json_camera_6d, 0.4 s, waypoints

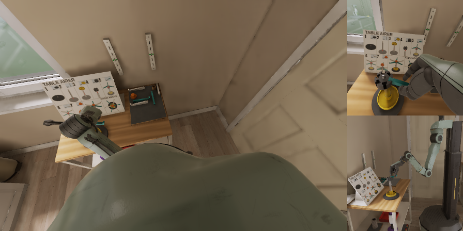R -467 37 665, -48 47 75, 5 -83 55, 10, tips 20 36 149, 21 77 150, 8 53 80, -14 49 74. Base. Camera 797, 0 -52 -86
{"arm": {"position": [-0.467, 0.037, 0.665], "rotation": [-0.878, -0.301, -0.372, 0.052, -0.833, 0.551], "gripper": 0.010, "thumb": [0.020, 0.036, 0.149], "index": [0.021, 0.077, 0.150], "middle": [0.008, 0.053, 0.080], "ring": [-0.014, 0.049, 0.074]}, "base": [0.000, 0.000, 0.000]}

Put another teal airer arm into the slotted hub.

{"arm": {"position": [-0.466, 0.021, 0.643], "rotation": [-0.878, -0.301, -0.372, 0.052, -0.833, 0.551], "gripper": 0.010, "thumb": [0.020, 0.035, 0.149], "index": [0.020, 0.076, 0.150], "middle": [0.008, 0.053, 0.087], "ring": [-0.014, 0.049, 0.079]}, "base": [0.000, 0.000, 0.000]}
